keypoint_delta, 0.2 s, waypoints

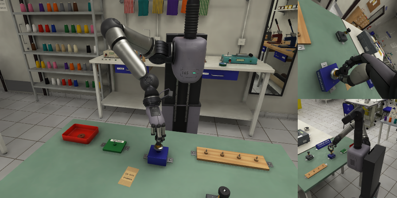R 35 398 539, 0 100 0, 21 0 -98, 20, tips 13 22 104, 20 55 105, 5 55 105, -8 36 47. Base. Camera 501, 0 42 91, 100 0 0

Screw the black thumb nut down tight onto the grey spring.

R500502500503500486497500515t501510498i499494498m500495498r500500500 B500500500
